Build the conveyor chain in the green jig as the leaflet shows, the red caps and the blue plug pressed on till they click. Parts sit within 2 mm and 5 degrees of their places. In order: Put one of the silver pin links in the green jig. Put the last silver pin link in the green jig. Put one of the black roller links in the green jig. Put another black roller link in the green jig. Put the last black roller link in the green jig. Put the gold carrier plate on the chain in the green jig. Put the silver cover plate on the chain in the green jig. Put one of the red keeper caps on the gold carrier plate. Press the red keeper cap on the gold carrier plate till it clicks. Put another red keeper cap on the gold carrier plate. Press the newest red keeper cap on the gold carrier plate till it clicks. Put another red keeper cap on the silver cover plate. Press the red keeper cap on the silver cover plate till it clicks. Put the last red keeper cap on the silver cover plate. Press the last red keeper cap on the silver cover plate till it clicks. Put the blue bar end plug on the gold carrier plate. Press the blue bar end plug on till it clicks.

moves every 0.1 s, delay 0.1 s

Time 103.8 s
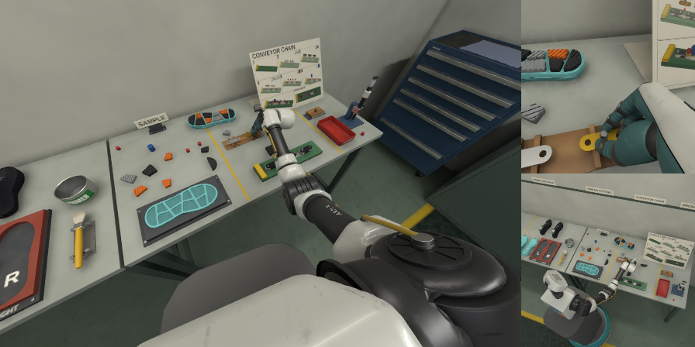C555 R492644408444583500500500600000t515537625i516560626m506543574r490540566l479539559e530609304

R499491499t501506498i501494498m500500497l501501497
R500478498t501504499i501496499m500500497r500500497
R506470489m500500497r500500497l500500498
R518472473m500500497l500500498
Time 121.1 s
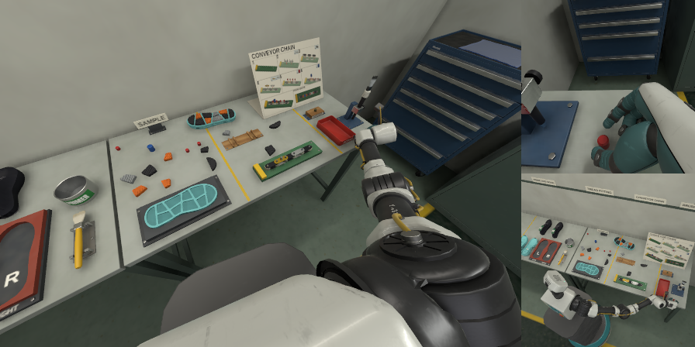C555 R629646412479574564595500531012t515526625i515565626m506543574r490540566l478539560e580598301

Rt499505500i500493500
Rt499505500i500493500
Rt499503499i500494499
Rt500505498i501493497
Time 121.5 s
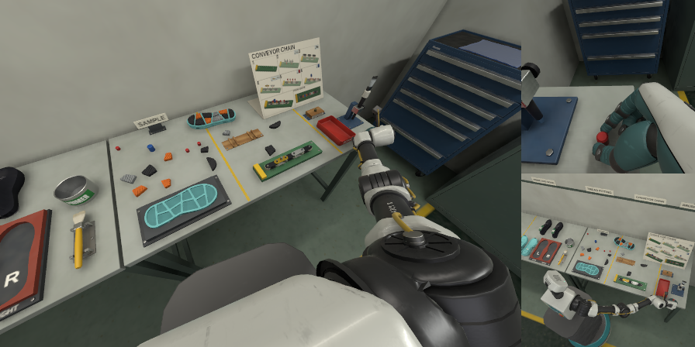C555 R629647412479574564595500531005t516530625i516559627m506543574r490540566l478539560e579598302

Rt500509497i502490496m500500497r500500497l501500498
Rt500508498i501493497
Rt500507498i501495498m500500497r500500497l501500497
Rm500500497r500500497
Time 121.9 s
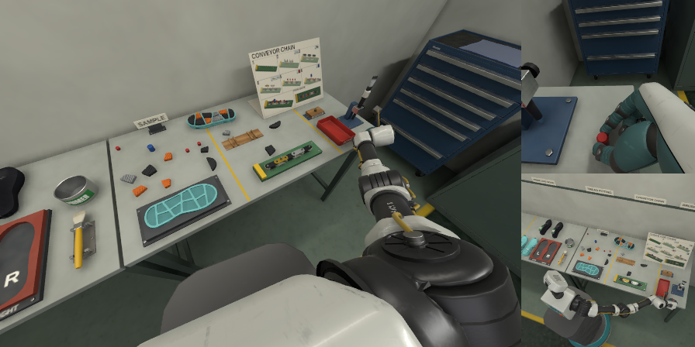C555 R629648412479574564595500531005t516530624i516556626m506543572r490540564l479539558e579598302

Rm500500497l500500498
Rm500500497r500501498l500500498
hold
R498497497
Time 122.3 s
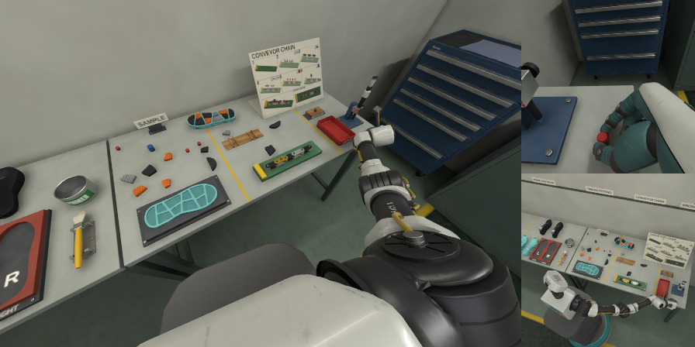C555 R629648412479574564595500531005t516531624i516557625m506544568r490541560l479540555e579598302

hold
R498497497
hold
hold
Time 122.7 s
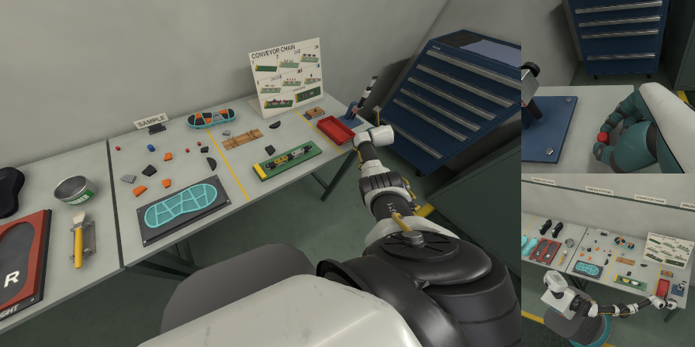C555 R629648411479574564595500531005t516531624i516557626m506544568r490541560l479540555e579599301

hold
R499483498
R497471497
R488466492501497500500
R476472487500493500500r500501499l500501499
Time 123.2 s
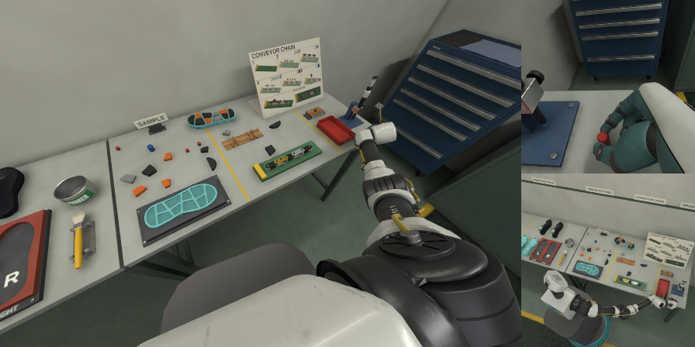C555 R629641411479574564595500531005t516531624i516557626m506544568r490541560l479540555e585600295

R465478482500490500500t500508498i501492498m500501498
R455485479500487500500i501491497r499501498l500501498
R450493476500486500500t501510498i502490497m500500497r499501497
R449495476500485501500t501511497i502489496m500500497l500501498
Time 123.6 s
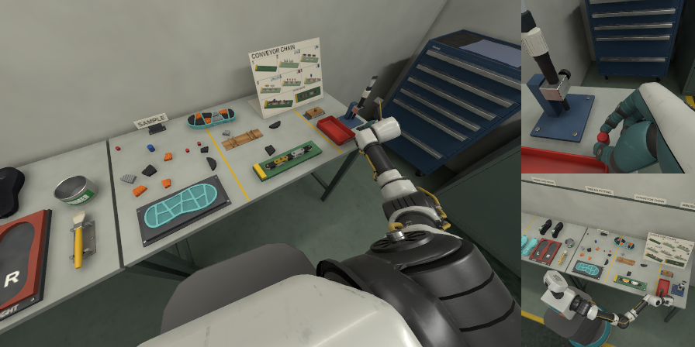C555 R616634405473574561591499542005t515531624i516557626m506544566r490542559l479541554e594601284

R449494476500485501500t502513497i502488496
R449494477500485500500l500501499
R448494477500485500500m500501499r500500499
R448494477500485501500t501512497
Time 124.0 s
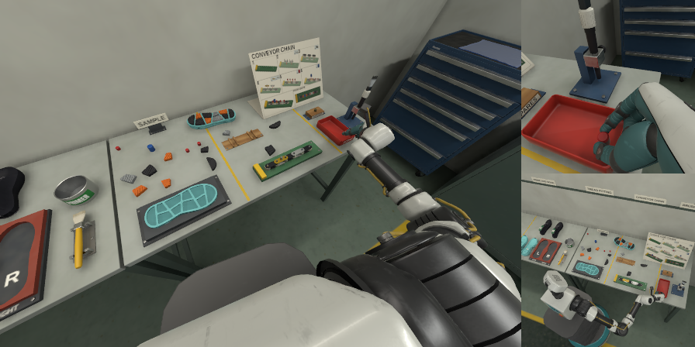C555 R596633396461575554581499558004t516531624i516557626m506544563r490543557l478542552e603598274

R449494477500485501500
R449495477500485500500
R449495477500486500500
R448495477499486500500t501510497i501490497
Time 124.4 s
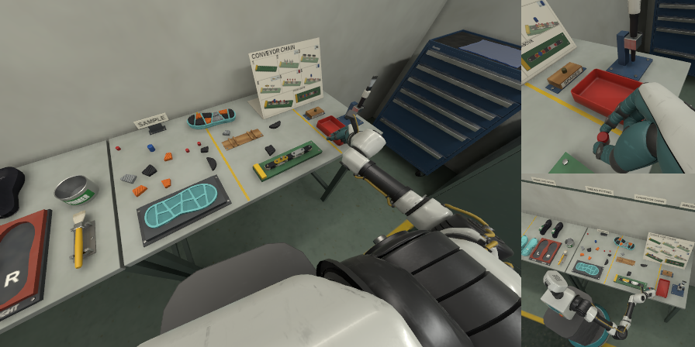C555 R575631386451574546568499573005t516531625i516557626m506545563r490543556l478542551e607595268

R448494477499485500500t501511497i501488496
R450494478500485500500t501510497i501489496
R450495478500486501500t501506498i501493497
R449495478500486501500t501505498i501494498m500499501r500500501l501499501
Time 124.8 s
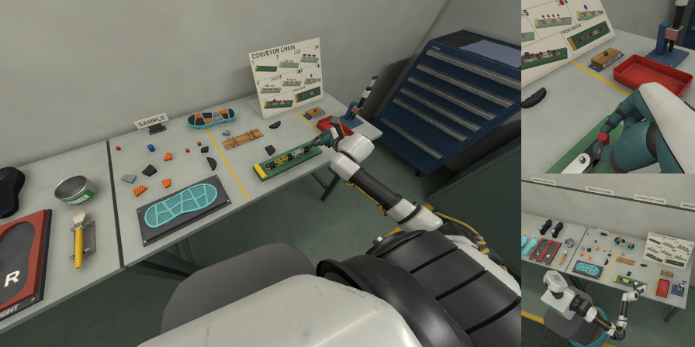C555 R555629377444575535552500585005t516532624i516557626m506545563r490543556l478542551e604601265

R448494478500486500500m500499503r500500502
R448494478500485500500i501495499r500499502l501499502
R450497479500486500500
R453502480499487500500
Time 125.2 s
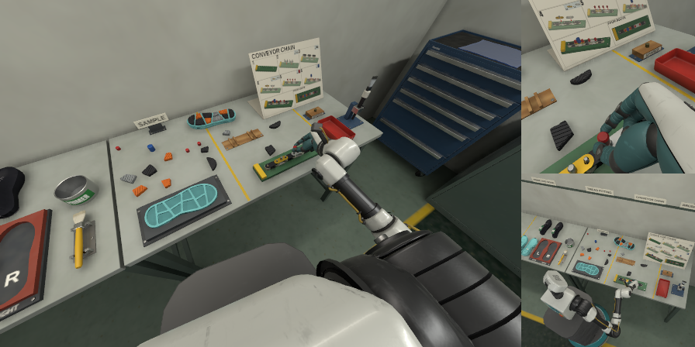C555 R532628366437574522532500595005t516531624i516558626m506544565r490542558l479541553e587617262

R463510484500490500500
R480518491500494500500
R493518496
R499509499
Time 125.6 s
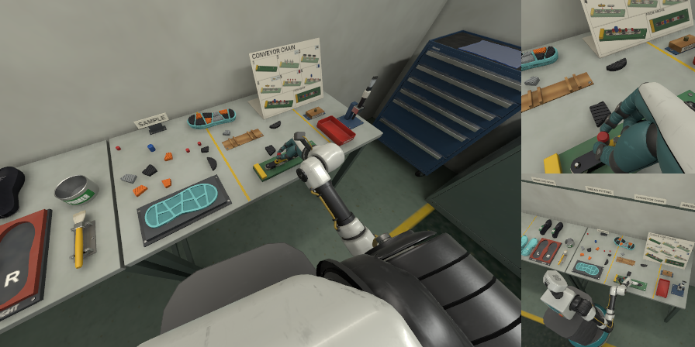C555 R520632361435574514521500598005t516531624i516558626m506544566r490542559l479541553e576625259

hold
hold
hold
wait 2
R499499500
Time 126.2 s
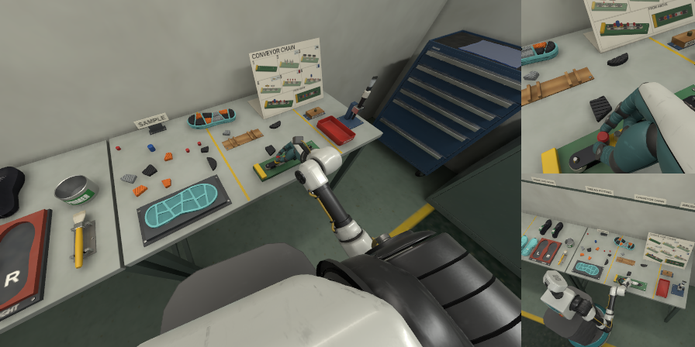C555 R520634361435574514521500598005t516531624i516558626m506544566r490542559l479541553e574625258

R499500501
hold
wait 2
R499501500503500499500t500505499i501493498m500500501r500500501l500500501
R498503500505500498500
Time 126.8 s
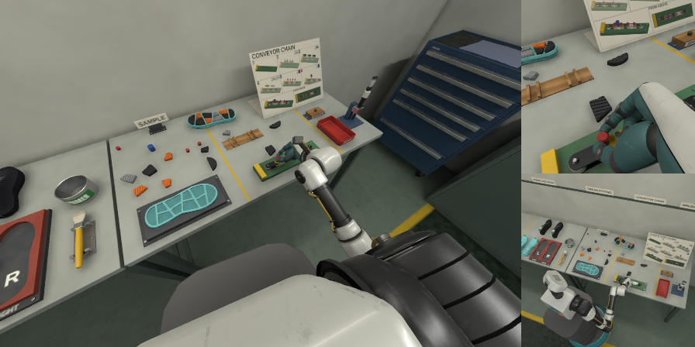C555 R520634361435574514521500598005t516531624i516558626m506544566r490542559l479541553e574626258

R498506500
R498506500
R499505500
R499503499
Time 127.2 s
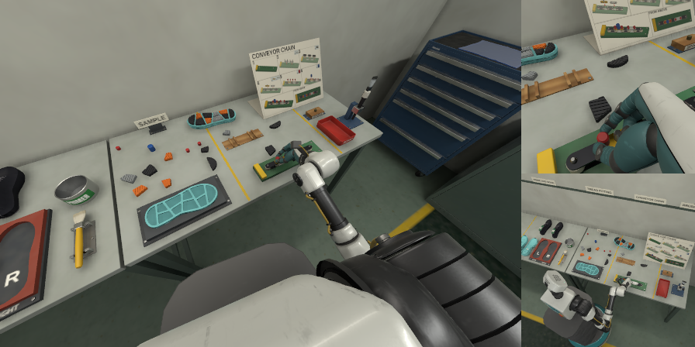C555 R520637361436575517521496598005t516530624i516557626m506544566r490542560l478541554e572627256

R499502499
hold
R499500500
hold
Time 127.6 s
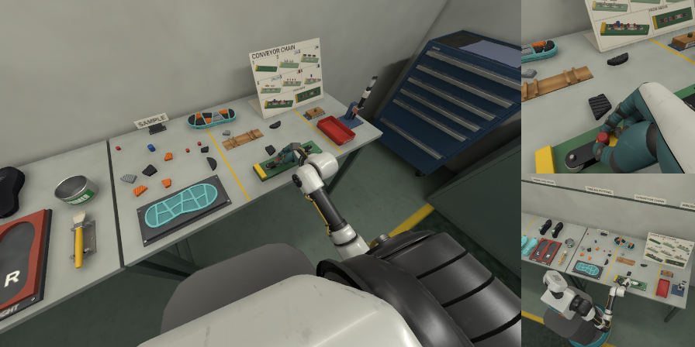C555 R520638361436575517521496598005t516531624i516557626m506544567r490542560l478541554e571627256

hold
hold
Rt500503499i500497499
Rt499500500i500499500
Rt500498500i500502500
